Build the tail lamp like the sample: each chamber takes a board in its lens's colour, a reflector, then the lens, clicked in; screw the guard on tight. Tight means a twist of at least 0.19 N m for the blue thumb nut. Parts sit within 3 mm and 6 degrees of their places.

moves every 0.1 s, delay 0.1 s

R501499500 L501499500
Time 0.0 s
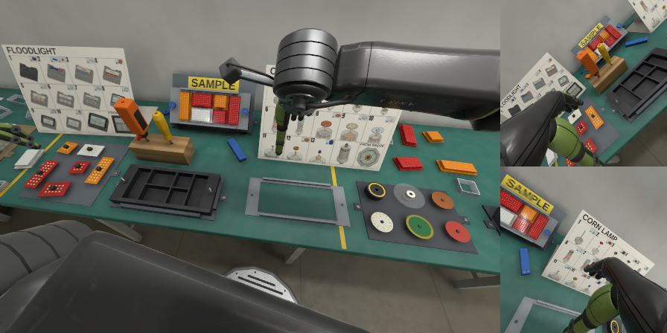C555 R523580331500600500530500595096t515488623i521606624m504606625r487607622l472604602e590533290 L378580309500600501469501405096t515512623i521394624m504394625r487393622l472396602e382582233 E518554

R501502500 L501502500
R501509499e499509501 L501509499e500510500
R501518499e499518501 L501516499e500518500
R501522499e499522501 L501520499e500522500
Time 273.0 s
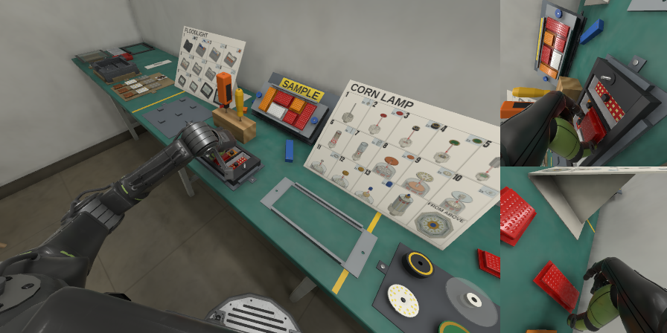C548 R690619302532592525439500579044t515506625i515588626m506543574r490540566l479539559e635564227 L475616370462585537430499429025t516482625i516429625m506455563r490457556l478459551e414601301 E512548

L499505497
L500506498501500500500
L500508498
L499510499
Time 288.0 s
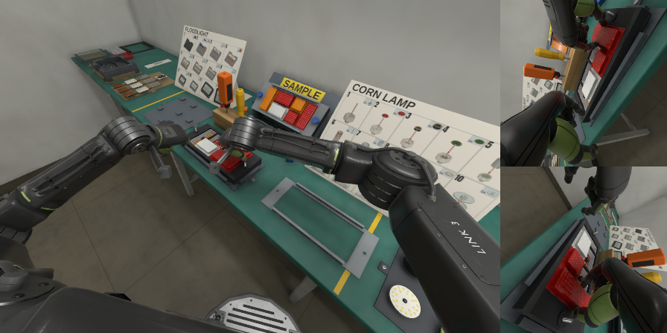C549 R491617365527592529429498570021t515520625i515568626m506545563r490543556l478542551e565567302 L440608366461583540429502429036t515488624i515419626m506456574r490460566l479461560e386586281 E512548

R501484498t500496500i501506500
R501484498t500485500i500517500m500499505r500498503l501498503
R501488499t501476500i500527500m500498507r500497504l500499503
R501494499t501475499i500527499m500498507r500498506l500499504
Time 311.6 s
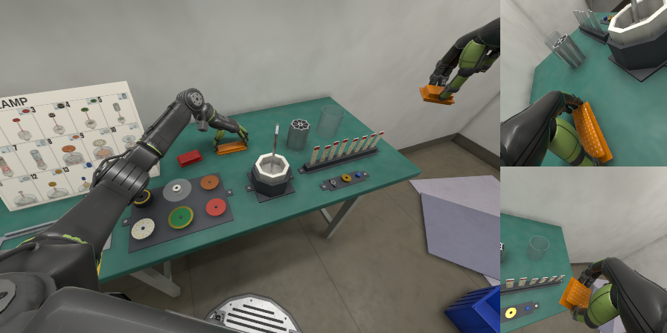C549 R607553352500600500537500593039t515520624i524574625m506574625r490543556l478541551e618551274 L482624388501600500405501470096t515509623i521396624m504395625r488397621l472398603e430588315 E512548

Lt500486504i500508503m500506501r500503500l500502501
R500499499500501500500 Li500509504m500507501l500502501
hold
R499499499 Lt500486503
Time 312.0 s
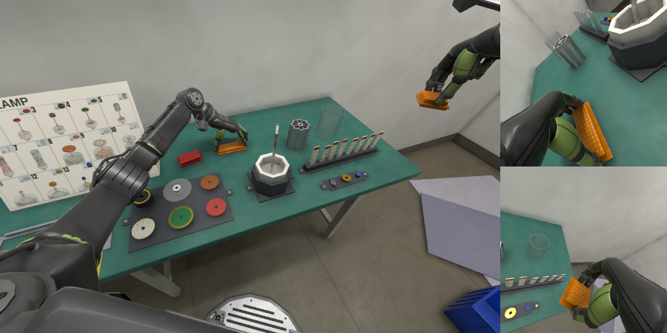C548 R607556353500600500537500593039t515520624i524574625m506574625r490543556l478541551e619553274 L482624388501600500405501470096t515509624i521396625m504396626r488400621l472400605e430588316 E512548

L499500499t500481504i499512503m500508500r500504500l500503502
L499493499
L499483499
L501468496501498499500
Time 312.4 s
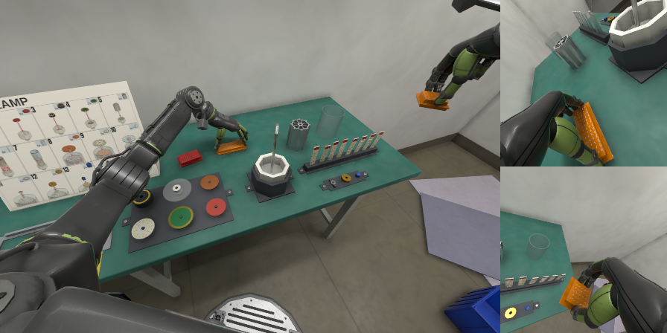C549 R607556353500600500537500593039t515520624i524574625m506574625r490543556l478541551e619553274 L482622388500600500405500470096t515509624i521397625m504397625r487403621l472405607e430587316 E512548

L503457491500496499500
Rt500517496i499491498m500492498 L505453485500494500500
L508453480500492500500
L510455476499491500500
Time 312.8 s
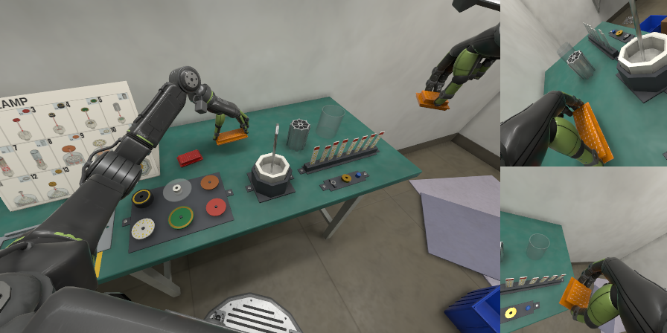C549 R607555352500600500537500593039t515520624i524573625m507574625r490543556l478541551e619553274 L485604383501600501407501463096t515509624i521397625m504397625r487404621l472405607e427584316 E512548

L511457473499491500500
L512457472500491501500
L511459473500492501500
L509465477499493500500e501486505
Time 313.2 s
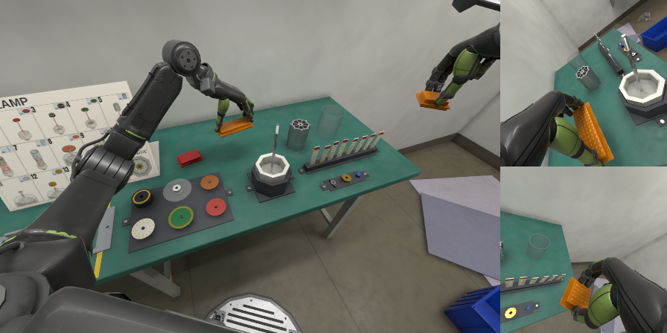C549 R607556353500600500537500593039t514520624i524573625m507574625r490543556l478541551e619553274 L490586372500600501413501451096t515509624i521397625m504397625r487404621l472405607e424580317 E512548

L507473482499495500500e502487505
Rt502517497 L504485490499497500500
hold
L499499499500500500500
